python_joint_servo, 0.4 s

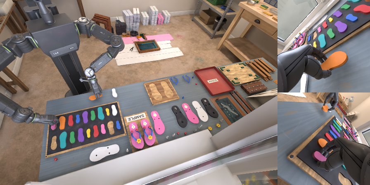R joints 82 66 -114 90 127 -36 -76, 484 -307 768, 6 -2 -100, 32 95 0, 18, tips 12 23 104, 20 54 105, 5 54 106, -8 34 52, -18 33 47. L joints 84 28 -117 115 31 -67 100, 464 41 785, 0 0 -100, -99 15 0, 28, tips 12 -19 105, 20 -59 105, 5 -59 105, -8 -34 52, -18 -33 48. Torso joints 672. Base. Camera 1117 -96 1678, -44 39 -81, 61 79 5
right.servo_j([1.431, 1.153, -1.989, 1.573, 2.225, -0.630, -1.327])
right.gripper.move(0.018)
right.move_thumb(0.012, 0.023, 0.104)
right.move_index(0.020, 0.054, 0.105)
right.move_middle(0.005, 0.054, 0.106)
right.move_ring(-0.008, 0.034, 0.052)
right.move_little(-0.018, 0.033, 0.047)
left.servo_j([1.470, 0.490, -2.042, 2.008, 0.537, -1.170, 1.750])
left.gripper.move(0.028)
left.move_thumb(0.012, -0.019, 0.105)
left.move_index(0.020, -0.059, 0.105)
left.move_middle(0.005, -0.059, 0.105)
left.move_ring(-0.008, -0.034, 0.052)
left.move_little(-0.018, -0.033, 0.048)
torso.move(0.672)
base.move(0.000, 0.000, 0.000)

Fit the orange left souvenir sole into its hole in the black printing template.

right.servo_j([1.418, 1.126, -1.973, 1.516, 2.273, -0.691, -1.342])
right.gripper.move(0.023)
right.move_thumb(0.013, 0.020, 0.105)
right.move_index(0.020, 0.057, 0.105)
right.move_middle(0.005, 0.057, 0.106)
right.move_ring(-0.008, 0.034, 0.053)
left.servo_j([1.632, 0.570, -2.022, 2.045, 0.721, -1.001, 1.486])
left.gripper.move(0.013)
left.move_thumb(0.013, -0.022, 0.104)
left.move_index(0.020, -0.058, 0.105)
left.move_middle(0.005, -0.058, 0.105)
left.move_ring(-0.008, -0.035, 0.052)
left.move_little(-0.017, -0.033, 0.048)
